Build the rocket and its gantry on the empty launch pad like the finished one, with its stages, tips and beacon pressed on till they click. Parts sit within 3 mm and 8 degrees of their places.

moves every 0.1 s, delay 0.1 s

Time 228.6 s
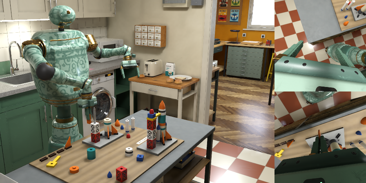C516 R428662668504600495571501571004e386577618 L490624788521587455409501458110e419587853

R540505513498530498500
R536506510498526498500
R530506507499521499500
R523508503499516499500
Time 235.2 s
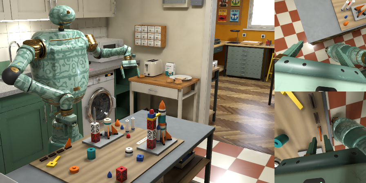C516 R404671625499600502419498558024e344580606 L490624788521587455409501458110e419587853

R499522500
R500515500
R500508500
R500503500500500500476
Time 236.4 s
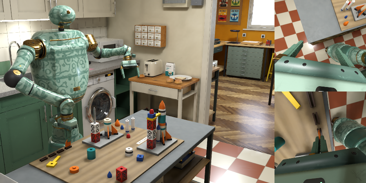C516 R404676625499600502419498559004e346583608 L490624788521587455409501458110e419587853

R515471514502509499500
R523466521502514498500
R529462527502518498500
R532459530502520498500
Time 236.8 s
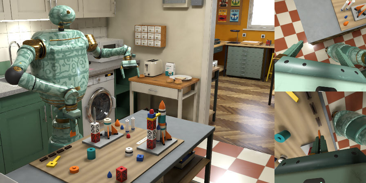C516 R412663632501600504430498571004e348579606 L490624788522587455409501458110e419587853

R535461532503521497500e532486501
R536467533503522497500e535486503
R538483535502524496500
R539500535502524496500
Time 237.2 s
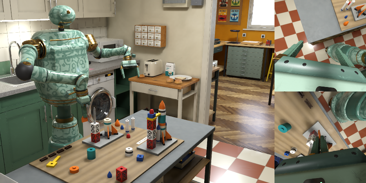C516 R427648646506600506456497590004e361574607 L490624788522587455409501458110e419587853

R533519529502520496500
R523532521501515497500
R512540512500508498500
R506540505500503498500
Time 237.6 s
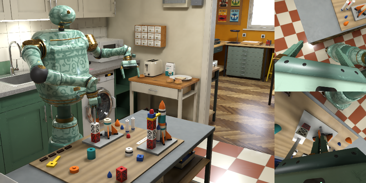C516 R439657657510599505481497598004e376579614 L490624788521587455409501458110e419587853

R506534501
R509526501
R509518501
R507511501
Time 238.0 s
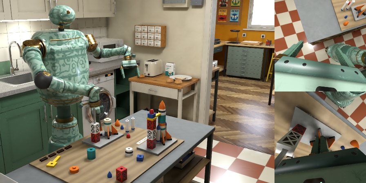C516 R443670658511599505482497598004e379588619 L490624788521587455409501458110e419587853

R504505500
hold
hold
hold
R500501500
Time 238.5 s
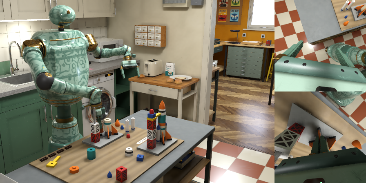C516 R444673659512599505482497598004e381590621 L490624788521587455409501458110e419587853

R502503500
R502504500
R501503500500501500500
R500502500
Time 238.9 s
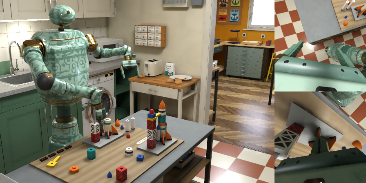C516 R445674659512599505482497598004e382591621 L490624788521587455409501458110e419587853

hold
R500502500
R500503501
hold
R500504500
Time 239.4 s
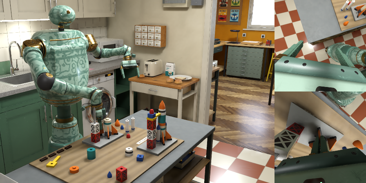C516 R445674659511599504483498599004e382591622 L490624788521587455409501458110e419587853

R500505500
hold
hold
R500501500
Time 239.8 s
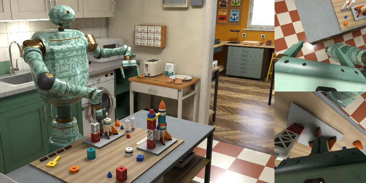C516 R445674659511599504483498599004e382591622 L490624788522587455409501458110e419587853

R500498500500500500500
hold
hold
R499501501
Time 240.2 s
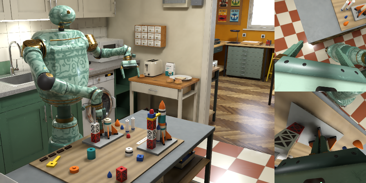C516 R445673658511599504483498599004e382591622 L490624788521587455409501458110e419587853

R499503500
hold
hold
R500500500
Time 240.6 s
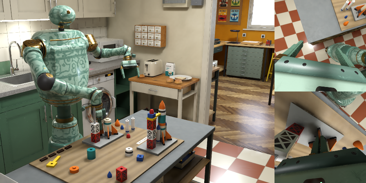C516 R445674659511599504483498599004e382591622 L490624788521587455409501458110e419587853

R500501501
hold
R500502500
hold
hold
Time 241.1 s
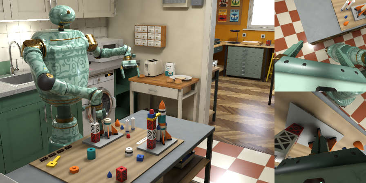C516 R445675659511599504483498599004e382592622 L490624788521587455409501458110e419587853

hold
R501501500500500504500
R501503500499500508500
R502504500498500509500
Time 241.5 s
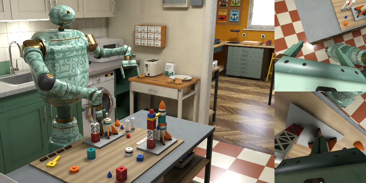C516 R445675659509599504483497599004e383592623 L490624788522587455409501458110e419587853

R502504500498500508511
hold
hold
R499500500500500500500
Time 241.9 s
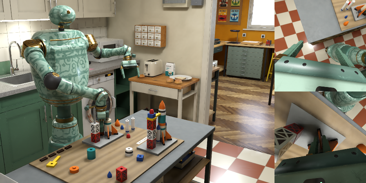C516 R446677659498600502483498599015e389592627 L490624788521587455409501458110e419587853

R499499500
R496492500
R493484499
R493475499
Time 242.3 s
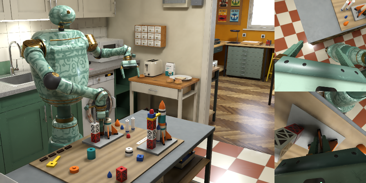C516 R445676659498600502483498599015e388591626 L490624788521587455409501458110e419587853

R494467498
R497461499
R499459500
R499464501
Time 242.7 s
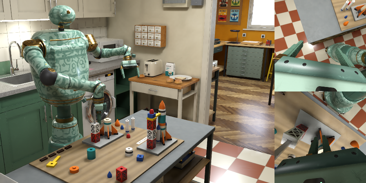C516 R443662658499600502483498599015e386583621 L490624788521587455409501458110e419587853

R500471501
R500479500
R500486499
hold
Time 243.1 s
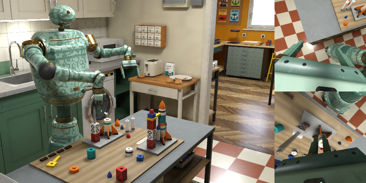C516 R443649658498600502483498599015e386575618 L490624788521587455409501458110e419587853

R500498500
hold
hold
hold
B499498505
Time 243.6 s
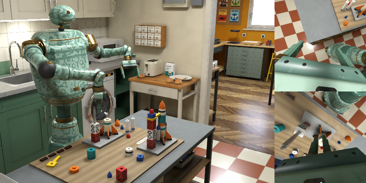C516 R443648658498600502483498599015e386574618 L490624788521587455409501458110e419587853

B497495513
B496491522
B494487531
B492483540
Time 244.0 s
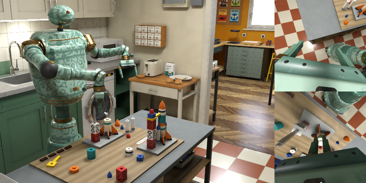C516 R444648660498600502478498598015e388574617 L485624792523587456411501454110e413587853

B491479549
B490476556
B489474562
B488471567
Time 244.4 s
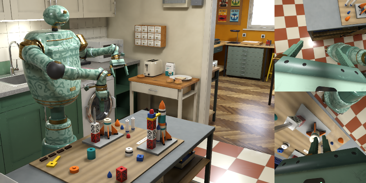C516 R446648666498600501464498593015e397574616 L466624803530587460420501441110e388587853

R499500500 B488469573
B487467577
B486466579
B486466581
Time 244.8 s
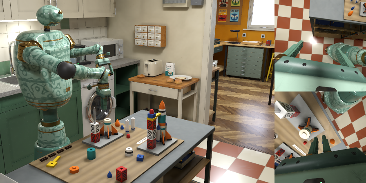C516 R448648676497600501444498583015e411574616 L437624814538587468435501424110e351587845

B486465582
B486465581
B487466579
B487468577
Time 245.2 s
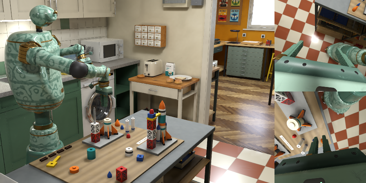C516 R447648687497600500425498566015e426574619 L403624818545587478455501411110e311587827

B487469574
B488471569
B489473563
B490476556
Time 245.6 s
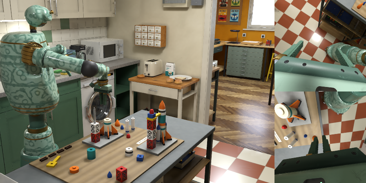C516 R444648696497600500413498549015e438574626 L372624815549587488476501403110e280587803

B491479549
B492483541
B494487532
B496490523
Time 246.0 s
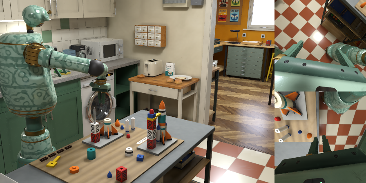C516 R441648702497600499407498536015e446574632 L354624809550587495489501401110e263587783

B497494514
hold
hold
hold
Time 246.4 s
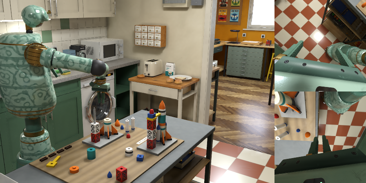C516 R440648703497600499406498533015e448574634 L349624807550587497493501400110e258587776

hold
hold
hold
hold
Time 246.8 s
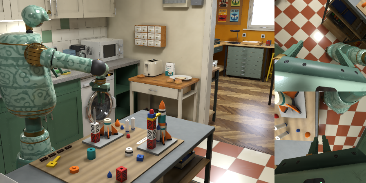C516 R440648703497600499406498533015e448574634 L349624807550587497493501400110e258587776

R500499500
R502495498
R506491495499501501500
R515491488497502501500
R524495482496504501523
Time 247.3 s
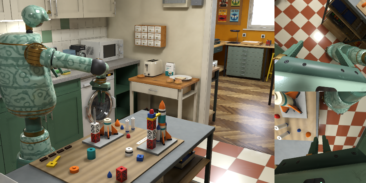C516 R441646702497600499406497533015e448573633 L349624807550587497493501400110e258587776

R533499475495505502500
R539501470494505503500
R541505469493506503500
R540508470493506503500
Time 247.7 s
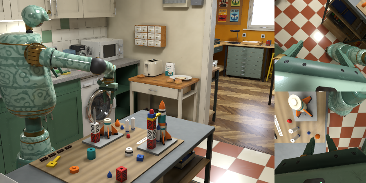C516 R455645692493599492408497539038e449571628 L349624807550587497493501400110e258587776

R539513470494506503500
R539516471494506502500
R535517473494505502500
R530517478495504502500
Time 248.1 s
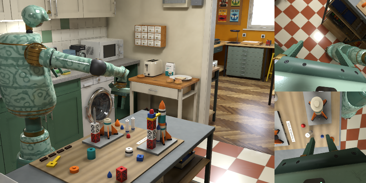C516 R472651680488598483412497548038e448574628 L349624807550587497493501400110e258587776

R522517483497503501500
R514516489498502500500
R507514494498501500500
R502511499
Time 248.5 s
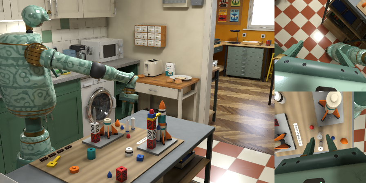C516 R483658672484596479415497552038e447578633 L349624807550587497493501400110e258587776

R500507501
hold
hold
hold
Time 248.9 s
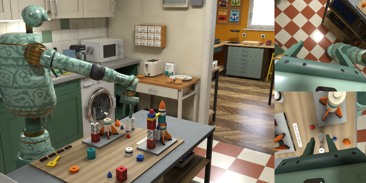C516 R483661672484596478415498553038e446581636 L349624807550587497493501400110e258587776

R500504500
R500510500
R500516500
R500518500
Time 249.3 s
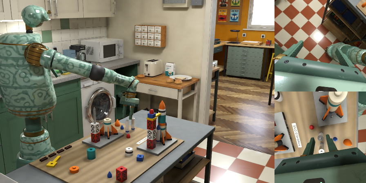C516 R483664672484596478415498553038e446582637 L349624807550587497493501400110e258587776

R500516500
R500512500
R500507499
R500503500
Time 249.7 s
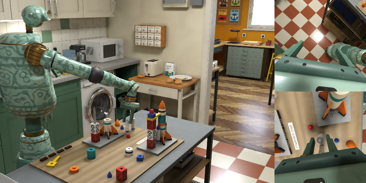C516 R484671672484596478415498553038e444586641 L349624807550587497493501400110e258587776

hold
hold
R500499499501500500462
hold
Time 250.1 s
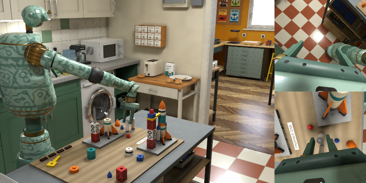C516 R483671672484596478415498553038e443587641 L349624807550587497493501400110e258587776

hold
R499500500
R499499500
R500492500
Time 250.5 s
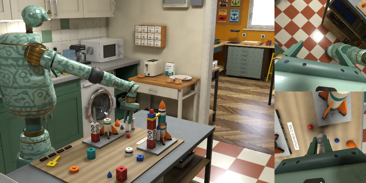C516 R483671672484596479415498553020e444586640 L349624807550587497493501400110e258587776

R500483498
R498476490
R496472481
R493471470500501500500
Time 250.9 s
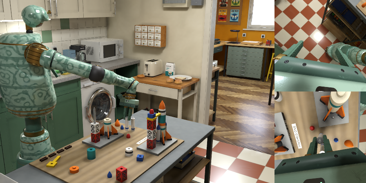C516 R483663670485597479415498552020e446583634 L349624807550587497493501400110e258587776

R488472462499502500500e503476450
R481473459499502501500
R475475462500502501500
R467477469500502501500
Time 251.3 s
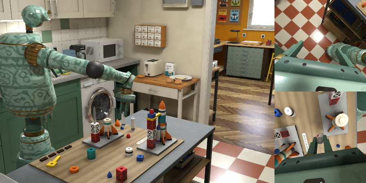C516 R477651654485597479416499554020e447573613 L349624807550587497493501400110e258587776

R460479476
R454487486499502501500
R452497494
R458511500500502501500
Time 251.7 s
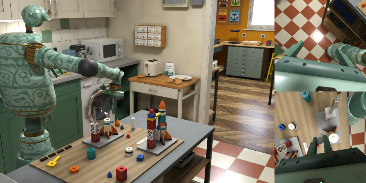C516 R459644645484596479417499556020e442567595 L349624807550587497493501400110e258587776

R467523504
R479531504
R489534504500500501500
R498529506
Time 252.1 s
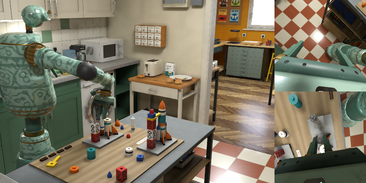C516 R447654646483596479418498558020e441571593 L349624807550587497493501400110e258587776

R504522509
R506514508
R505509506
R502504503
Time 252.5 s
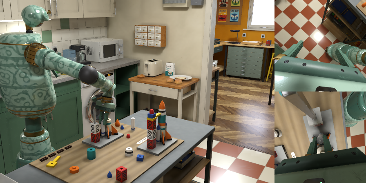C516 R448663649482596479418498558020e442577599 L349624807550587497493501400110e258587776

R500501501
hold
R500499500
hold
R501500500
R501502501
R500504501
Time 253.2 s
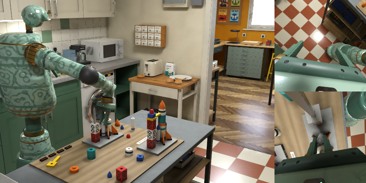C516 R449664650482596479418498558020e442577600 L349624807550587497493501400110e258587776

R500506500
R500506500
R500505500
hold
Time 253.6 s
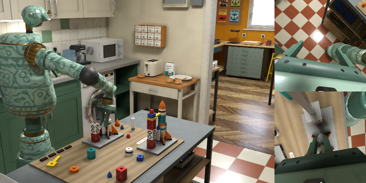C516 R449666650482596479418498558020e442579601 L349624807550587497493501400110e258587776

R500501500
R500501500
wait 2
R500501500500500500513
hold
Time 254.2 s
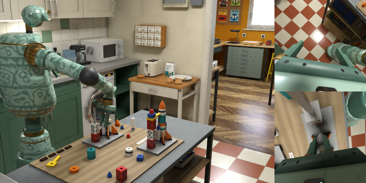C516 R449667650483596479418498558020e442579601 L349624807550587497493501400110e258587776

hold
hold
R499495499
R499488498
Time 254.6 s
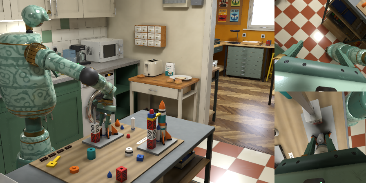C516 R449667650483596479418498558033e442579601 L349624807550587497493501400110e258587776

R500480498
R501473500
R509471506501500499500
R520476515503499498500
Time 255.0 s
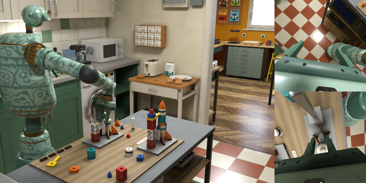C516 R449659650483596479418498558033e442575598 L349624807550587497493501400110e258587776

R530484523504499497505
R538491528505498497500
R541497531506498496500
R542502531506498496500
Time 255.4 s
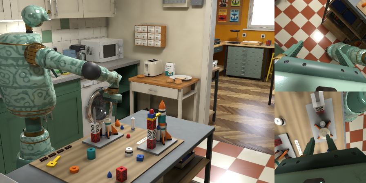C516 R461652659487598484417498556038e445573604 L349624807550587497493501400110e258587776

R542505531506499495500
R541507531507499495500
R538508529506498495500
R534508525505498496500
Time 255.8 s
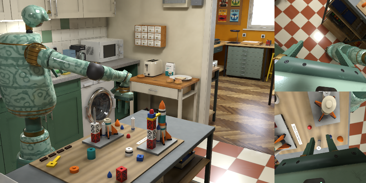C516 R479654673492600493416497554038e447576618 L349624807550587497493501400110e258587776

R527510520504499497500
R519512514503499497500
R512512508502500497500
R505511503
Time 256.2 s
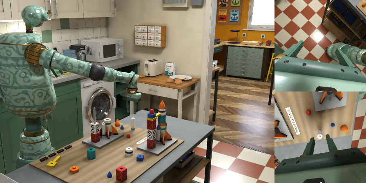C516 R491658682496600499415497552038e446581632 L349624807550587497493501400110e258587776

R501508500
R500504500
hold
hold
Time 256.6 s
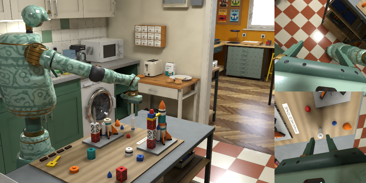C516 R493662683498600500415498553038e446582634 L349624807550587497493501400110e258587776

hold
R500505499
R500510499
R500516500
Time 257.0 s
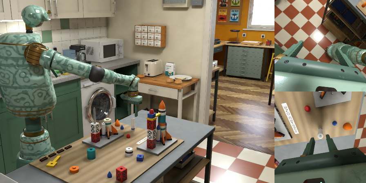C516 R492663683498600500415498553038e445583635 L349624807550587497493501400110e258587776

R500519500500499500500
R500517500
R500512500
R500506500
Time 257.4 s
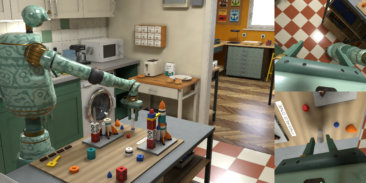C516 R493670683498600500415498552038e443587639 L349624807550587497493501400110e258587776

R499503499
hold
R500500500
hold
R500499500500500500462
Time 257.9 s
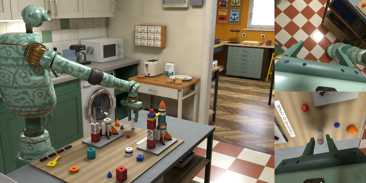C516 R492672683498600500415498552038e443588640 L349624807550587497493501400110e258587776

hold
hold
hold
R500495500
